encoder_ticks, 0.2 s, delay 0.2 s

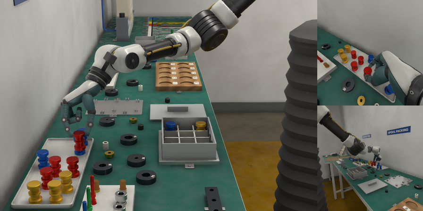R joints 21 39 60 43 -40 33, 549 -560 87, 37 34 -87, 71 -70 3, 13, tips 15 28 124, 16 68 125, 6 44 68, -9 40 61, -21 40 54. Torso joints 434. Base. Camera 1362 150 551, -81 -47 -35, -50 87 0
2289,2490,2731,2538,1596,2418,13,15,28,124,16,68,125,6,44,68,-9,40,61,-21,40,54,434,0,0,2048

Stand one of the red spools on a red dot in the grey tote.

2044,2570,3062,2555,1586,2569,0,16,39,121,16,58,123,6,44,64,-10,41,57,-21,40,51,434,0,0,2048
